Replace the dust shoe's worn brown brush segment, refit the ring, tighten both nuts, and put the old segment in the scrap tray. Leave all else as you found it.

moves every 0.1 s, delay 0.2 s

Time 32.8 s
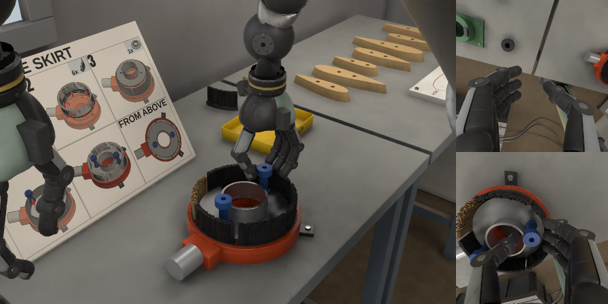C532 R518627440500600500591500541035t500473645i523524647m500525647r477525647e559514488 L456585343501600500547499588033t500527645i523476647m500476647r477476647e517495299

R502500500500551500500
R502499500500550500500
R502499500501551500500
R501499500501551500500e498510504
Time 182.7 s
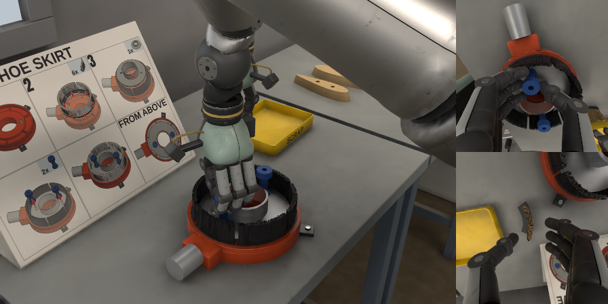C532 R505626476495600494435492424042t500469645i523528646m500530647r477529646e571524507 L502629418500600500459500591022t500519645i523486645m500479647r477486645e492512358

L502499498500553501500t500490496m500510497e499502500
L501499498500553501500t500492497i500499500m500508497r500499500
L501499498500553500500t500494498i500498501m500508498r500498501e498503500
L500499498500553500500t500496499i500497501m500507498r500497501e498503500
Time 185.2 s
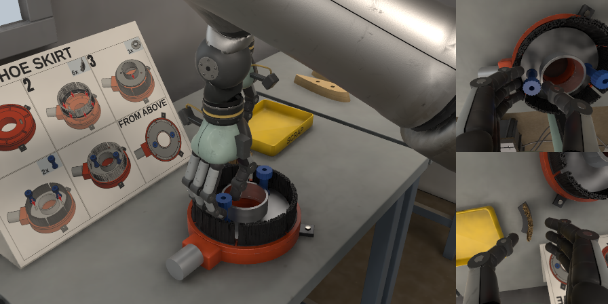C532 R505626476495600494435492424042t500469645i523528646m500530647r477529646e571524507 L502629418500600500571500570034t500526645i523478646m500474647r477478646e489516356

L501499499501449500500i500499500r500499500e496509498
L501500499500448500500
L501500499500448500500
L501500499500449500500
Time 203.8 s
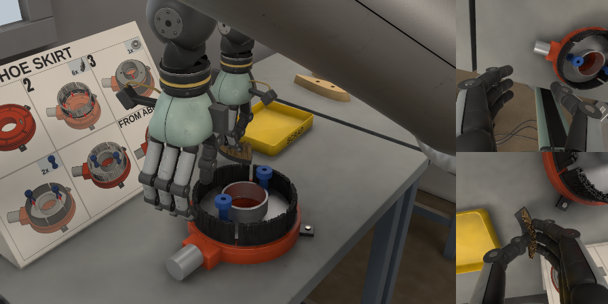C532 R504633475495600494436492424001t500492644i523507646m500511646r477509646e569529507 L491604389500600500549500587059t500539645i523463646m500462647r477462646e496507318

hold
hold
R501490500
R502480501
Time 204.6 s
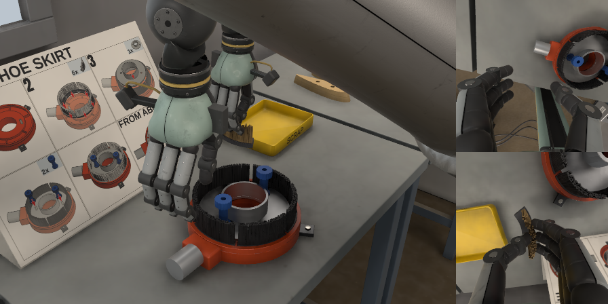C532 R505624477495600494436492424001t500492644i523507646m500511646r477509646e572523508 L491604389500600500549499587059t500539645i523463646m500462647r477462646e496507318

R525500546498500501500e534506522
R526500547498500501500e537514524
R525502544499500501500e533513519
R522505539
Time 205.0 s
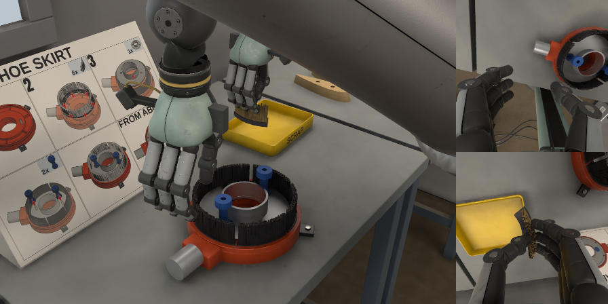C532 R515622495493599492436489424001t500492644i523507646m500511646r477509646e585523516 L491604390500600500549499587059t500539645i523463646m500462647r477462646e496507318

R514509525500500501500t500526484i500484492m500483492
R507513511e505517507
R502509504
R501503501
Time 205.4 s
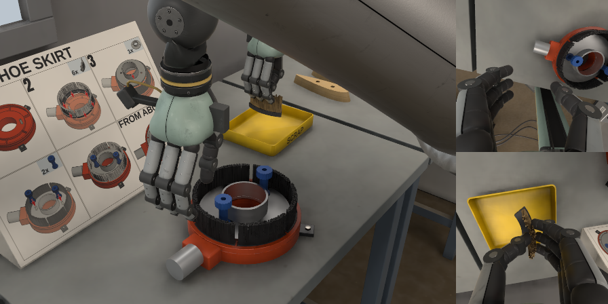C532 R522625509492599491436488424001t500492644i523507646m500511646r477509646e598528523 L491604390500600500549500587059t500539645i523463646m500462647r477462646e496507318

hold
R501499498
hold
hold
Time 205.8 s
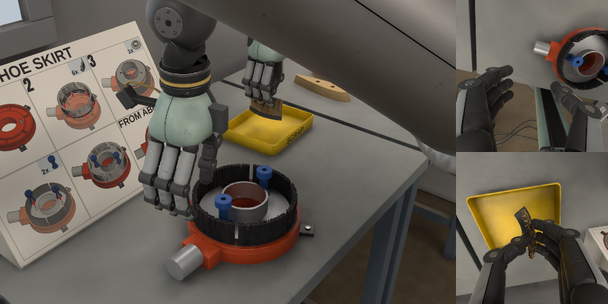C532 R523627510492599491436488424001t500492644i523507646m500511646r477509646e598531524 L491604390500600500549500587059t500539645i523463646m500462647r477462646e496507318

hold
R500499498
hold
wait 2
R502507500499500501500
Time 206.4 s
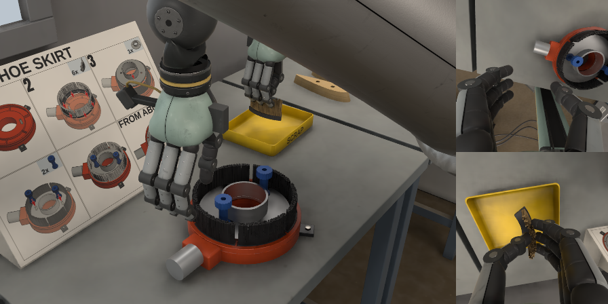C532 R522627509492599491436488424001t500492644i523507646m500511646r477509646e598531524 L491604390500600500549500587059t500539645i523463646m500462647r477462646e496507318

R503516501
R503520501499500501500
R501520500
R501517499
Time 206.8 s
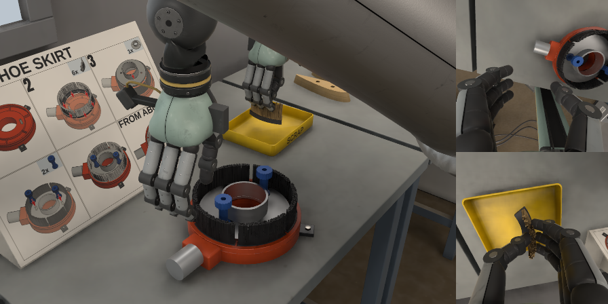C532 R523632510491599490436487424001t500492644i523507646m500511646r477509646e598535525 L491604390500600500549500587059t500539645i523463646m500462647r477462646e496507318

R500511499
R501504499
hold
hold
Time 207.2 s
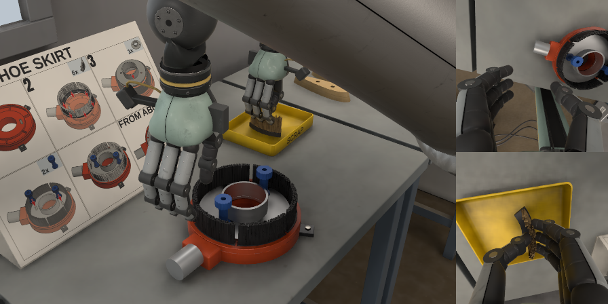C532 R523638510491599489437486424001t500492644i523507646m500511646r477509646e597537525 L491604390500600500549500587059t500539645i523463646m500462647r477462646e496507318

hold
Rt500514493i500492496m500491496r500492496
Rt500499500i500499500m500499500r500499500
Ri500501500m500501500r500501500
hold
Rt500500499i500501500m500501500r500501500
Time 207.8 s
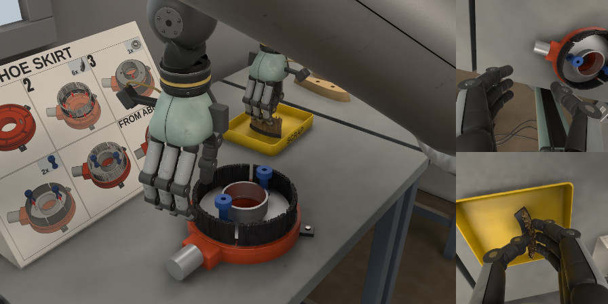C532 R523638510491599489437486424003t500490645i523508647m500511646r477509646e598537525 L491604390500600500549500587059t500539645i523463646m500462647r477462646e496507318

Ri500501500m500501500r500501500
Rt500495500i500505500m500505500r500505500
Rt500489500i500511500m500509500r500509500
Rt500486501i500513500m500511500r500511500
hold
Rt500494500m500504500
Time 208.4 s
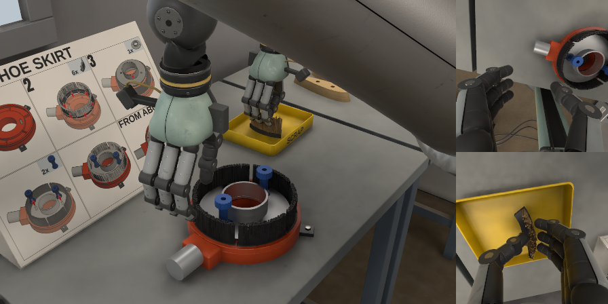C532 R523638510491599489437486424017t500484644i523515647m500518646r477516646e598537525 L491604390500600500549500587059t500539645i523463646m500462647r477462646e496507318

Rm500501500
R500495499t500499500m500499500
R500487499
R501476499
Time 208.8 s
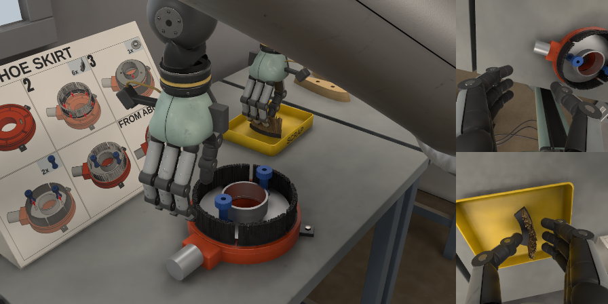C532 R523638510491599489437486424030t500476645i523523647m500524647r477522647e598537525 L491604390500600500549500587059t500539645i523463646m500462647r477462646e496507318

R501467499
R504460497501500499500e503479495
R509457493502500497500
R514459487505500496500
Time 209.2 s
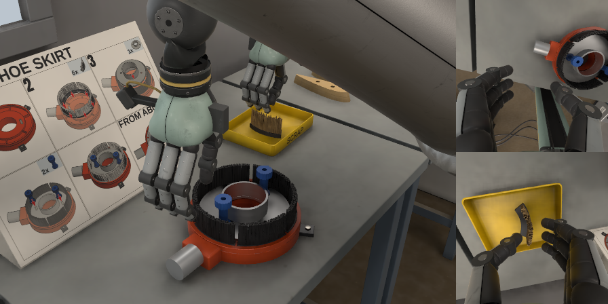C532 R523627509490599490437486424030t500475645i523523647m500523646r477523647e600534525 L491604390500600500549500587059t500539645i523463646m500462647r477462646e496507318

R519465483506500494500e499476491
R518473483506500494500e497473489
R514481487505500496500e496477489
R509489493503500497500
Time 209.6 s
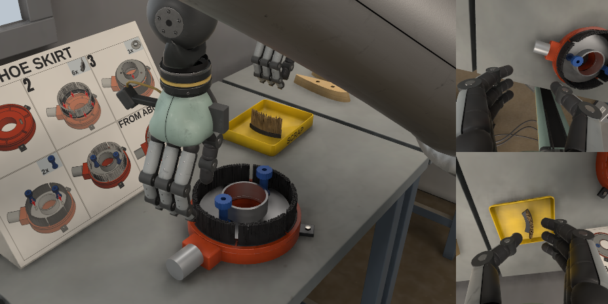C532 R530610503497600497436496423030t500475645i523523647m500523646r477523647e602521521 L491604390500600500549500587059t500539645i523463646m500462647r477462646e496507318

R504496497
hold
hold
hold
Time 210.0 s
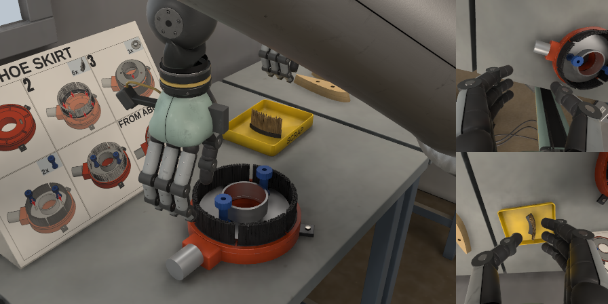C532 R532607501500600500436500423030t500475645i523523647m500523646r477523647e602517519 L491604389500600500549500587059t500539645i523463646m500462647r477462646e496507318

hold
hold
hold
hold
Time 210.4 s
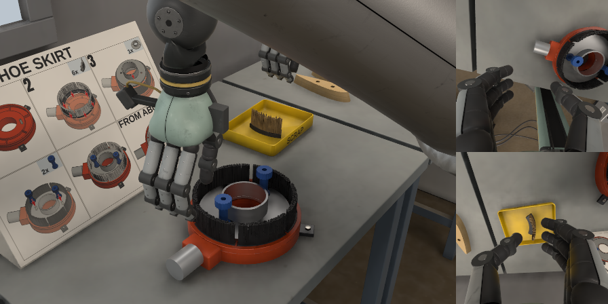C532 R532607501500600500436500423030t500475645i523523647m500523646r477523647e601517519 L491604390500600500549500587059t500539645i523463646m500462647r477462646e496507318

hold
hold
hold
hold
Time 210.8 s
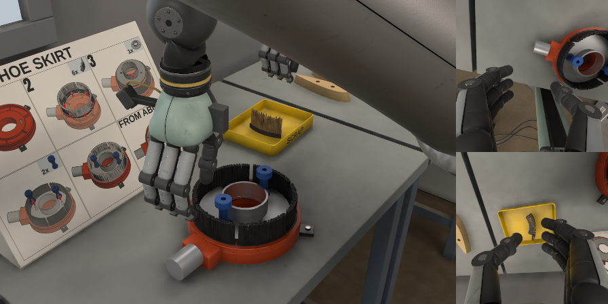C532 R532607501500600500436500423030t500475645i523523647m500523646r477523647e601517519 L491604390500600500549500587059t500539645i523463646m500462647r477462646e496507318

done
